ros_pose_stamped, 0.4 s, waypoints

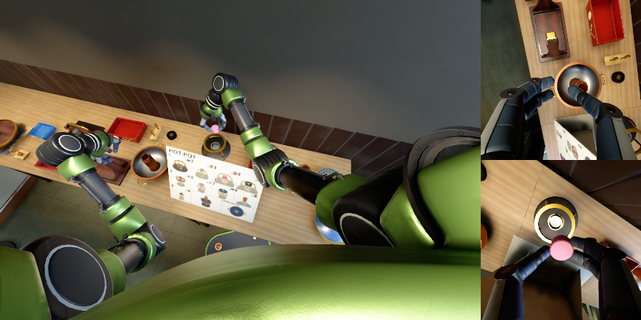R 622 -7 208, -1 0 -100, 12 -99 0, 29, tips 0 -24 145, 12 22 146, -12 22 146. L 539 411 269, 23 25 -94, 74 -68 0, 21, tips 0 19 145, 12 -18 147, -12 -18 147. Base. Camera 96 -12 907, 43 -10 -90, -22 -98 0
right_pose: {position: {x: 0.6220, y: -0.0073, z: 0.2077}, orientation: {x: 0.998, y: 0.059, z: -0.006, w: 0.002}}
right_gripper: {position: 0.0286}
right_thumb: {thumb_x: 0.0000, thumb_y: -0.0235, thumb_z: 0.1447}
right_index: {index_x: 0.0115, index_y: 0.0223, index_z: 0.1460}
right_middle: {middle_x: -0.0115, middle_y: 0.0221, middle_z: 0.1463}
left_pose: {position: {x: 0.5387, y: 0.4109, z: 0.2692}, orientation: {x: -0.901, y: -0.396, z: -0.160, w: 0.069}}
left_gripper: {position: 0.0206}
left_thumb: {thumb_x: 0.0000, thumb_y: 0.0194, thumb_z: 0.1455}
left_index: {index_x: 0.0115, index_y: -0.0182, index_z: 0.1466}
left_middle: {middle_x: -0.0115, middle_y: -0.0182, middle_z: 0.1466}
base: {forward: 0.0000, left: 0.0000, turn_left: 0.000}

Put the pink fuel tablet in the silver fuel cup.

right_pose: {position: {x: 0.6258, y: 0.0119, z: 0.1156}, orientation: {x: 0.989, y: 0.147, z: -0.003, w: -0.001}}
right_gripper: {position: 0.0137}
right_thumb: {thumb_x: 0.0000, thumb_y: -0.0168, thumb_z: 0.1430}
right_index: {index_x: 0.0115, index_y: 0.0165, index_z: 0.1445}
right_middle: {middle_x: -0.0115, middle_y: 0.0162, middle_z: 0.1449}
left_pose: {position: {x: 0.5388, y: 0.4105, z: 0.2692}, orientation: {x: -0.902, y: -0.396, z: -0.160, w: 0.069}}
left_gripper: {position: 0.0208}
left_thumb: {thumb_x: 0.0000, thumb_y: 0.0193, thumb_z: 0.1457}
left_index: {index_x: 0.0115, index_y: -0.0180, index_z: 0.1468}
left_middle: {middle_x: -0.0115, middle_y: -0.0180, middle_z: 0.1468}
